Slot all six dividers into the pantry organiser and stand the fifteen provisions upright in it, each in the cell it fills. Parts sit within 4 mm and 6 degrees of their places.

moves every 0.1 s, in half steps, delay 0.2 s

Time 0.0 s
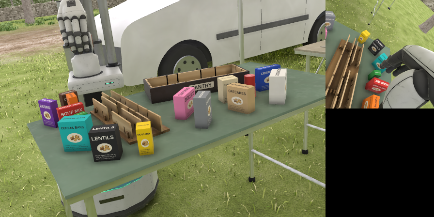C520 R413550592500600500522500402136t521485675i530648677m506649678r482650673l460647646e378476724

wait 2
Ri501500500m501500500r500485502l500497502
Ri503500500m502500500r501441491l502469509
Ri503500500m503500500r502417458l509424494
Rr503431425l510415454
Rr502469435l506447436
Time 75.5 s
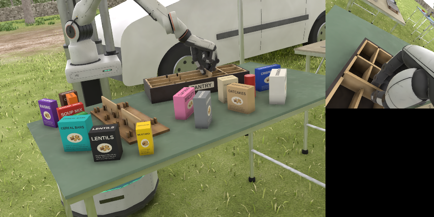C520 R540607638506600505599493516001t521555677i534576679m509578677r485561579l469560572e435484672

Rt501505499i499497499m500498499
R496500501t500499500i500501500m500501500
Ri500501500m500501500
Rt500498500i500502500m500502500
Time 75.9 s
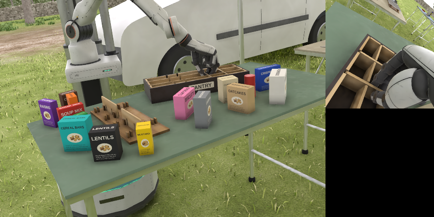C520 R540609638506600504599493516003t521554677i534577679m509578678r485561579l469560572e436485671

R499498501t500498500i500502500m500502500
Rt500495500i500508501m500506500r500499502l500499502
Rt500497499i500506499m500504500r501496505
Rm500502500r500497509l501497507
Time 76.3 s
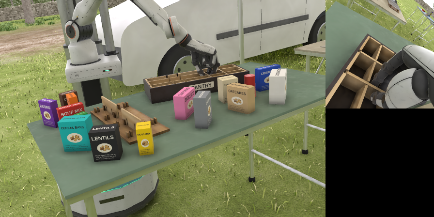C520 R540609638506600504599493516009t521551677i534581679m509582678r485560580l469559572e436485671

Rt501500500r500499506l501498504
Rr500500504l501498507
Rr500500503l501499506
Rl501499506
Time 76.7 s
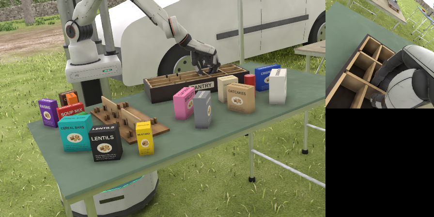C520 R540609638506600504599493516014t521549677i534585678m509584678r486558588l469556579e436485671

Rr500500503l501500503
Rr500500503
R499496501r500500503
R499482501
R496464498500502500500
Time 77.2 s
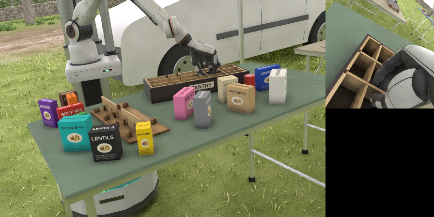C520 R540609638506600504599493516014t521549677i534585678m509584678r486557592l470556584e436485671

R486448488501510501500
R475446474501522501500
R459460454500536503500
R445480436500548506500
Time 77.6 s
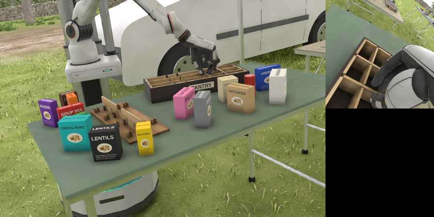C520 R538601636506600505599493510014t521549677i534585678m509584678r486557594l470556585e431479674

R444492432501552504500i500499500
R448496439501548504500
R453498448500542506500
R462498457498536504500
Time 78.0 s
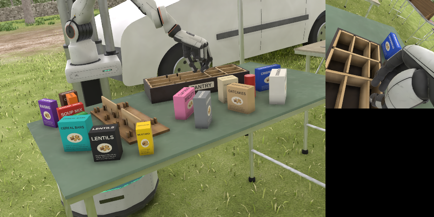C520 R528597622505600504597496474014t521549677i534584678m509584678r486557594l470556585e424474675

R467500462497530503500
R471500467497524503500
R474498472498522504500
R475498474497520503500
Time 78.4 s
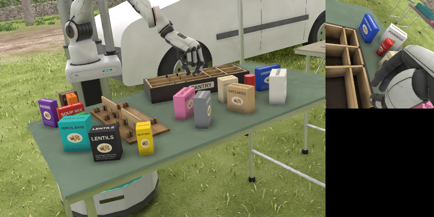C520 R520597613504600503587498450014t521549677i534584678m509584678r486557594l470556585e421472676

R478498477497518503500
R479500478500516503500
R479500478499516501500
R479500478499518501500
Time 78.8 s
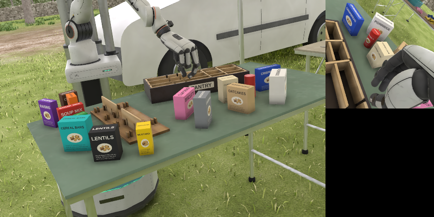C520 R515597607503600503578499438014t521549677i534584678m509584678r486557594l470556585e420472676

R479498478499518501500
R478498477500518503500
R478498477500518503500
R475498474497520503500
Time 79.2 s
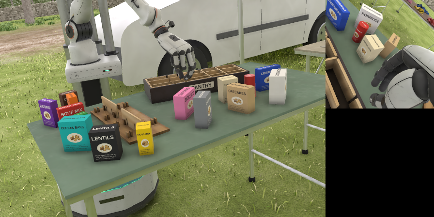C520 R511597602503600502569500428014t521549677i534584678m509584678r486557594l470556585e420471675

R471498470497526503500
R467498462500530503500
R460498452500536503500
R452498444497544503500
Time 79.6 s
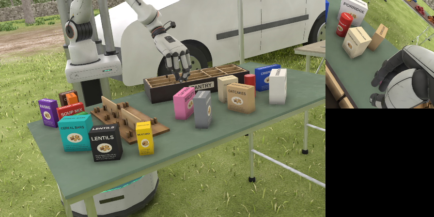C520 R505597595501600502555501417014t521549677i534584678m509584678r486557594l470556585e419472674

R444498432496554504500
R436496421496560504500
R430498418496564504500
R430498418496566504500
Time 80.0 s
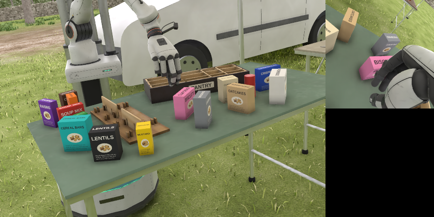C520 R494597581500600501522501402014t521549677i534584678m509584678r486557594l470556585e421474670

R429500416496568504500
R430500418494566506500
R429500416494566506500
R430500418496566504500
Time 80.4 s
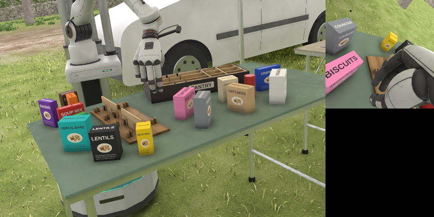C520 R479597562498600499472499404014t521549677i534584678m509584678r486557594l470556585e424483661

R431500422496562504500
R434502425494560503500
R444506435494552503500
R456514451497542503500
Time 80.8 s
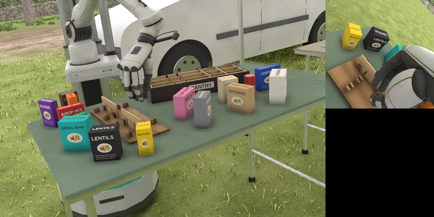C520 R464597544495600497430495428014t521549677i534584678m509584678r486557594l470556585e428498648

R472516471499526501500
R485516487499512501500
R493508496499504501500
hold
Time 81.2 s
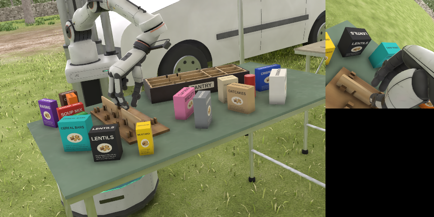C520 R456600534494600497414493450014t521549677i534584678m509584678r486557594l470556585e429512640

hold
hold
R500502503
R499510501
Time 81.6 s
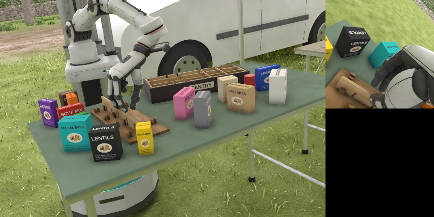C520 R455601534493600497413492451014t521549677i534584678m509584678r486557594l470556585e429513640

R499520501
R499526501
R497528503
R497528503
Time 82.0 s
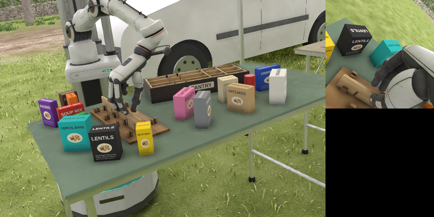C520 R456605534493600497413492451014t521549677i534584678m509584678r486557594l470556585e430515639

R499520501
R499512501
hold
R497500503
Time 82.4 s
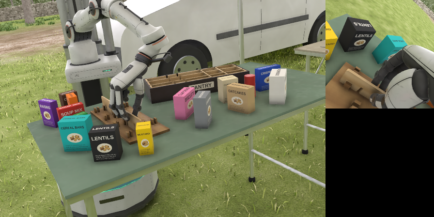C520 R456610534493600497413492451014t521549677i534584678m509584678r486557594l470556585e430518638

hold
Rt500503500i500498500m500498500
Rt500505500i500496500m500496500
Rt500505500i500496500m500496500
Rt500505500i500495500m500495500
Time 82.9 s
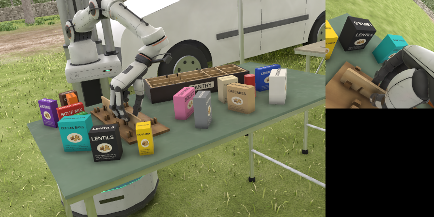C520 R456610534493600497413492451011t522550677i534583678m509583678r486557594l470556585e430518638

Rt500505500i500495500m500495500
Rt500500499i500497500m499500500
Rt500508497i499498498m500498498r500500499l500500499
Rt501515495i498495498m500495497r500500496l500500496
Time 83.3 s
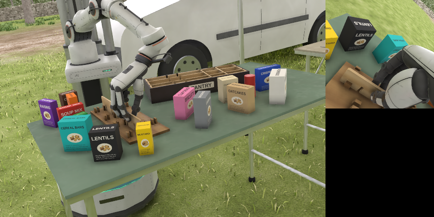C520 R456610534493600497413492451003t522554678i534578678m509578678r486557594l470556585e430518638

Rt502520493i498493497m500492496l501500496
Ri498492497r500500496l501501496
Ri498491497r500500496l501501496
Rm499491496r500500496
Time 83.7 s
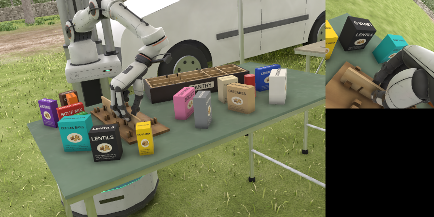C520 R456610534493600497413492451001t522556676i534578678m509578677r486557590l470556581e430518638

Rr500501496l500501497
Rr500501496l500501497
R499490501
R499478501r499501496l500501497
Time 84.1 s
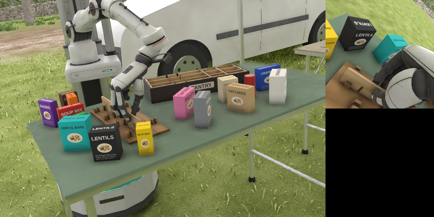C520 R456610534493600497413492451001t521556676i533578678m509578677r486558585l470557577e430518638

R499452501
R498430504500498500500
R507422510501488499500r500502498l500501499
R515430519501474499500
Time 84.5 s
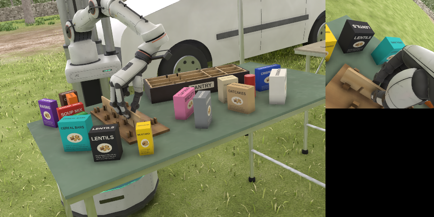C520 R456603534493600496413492451001t521556676i533578678m509578677r486558581l469559573e429513640

R529444530503458500500
R540458539504446499500
R547466546503438497500
R547466552503434497500
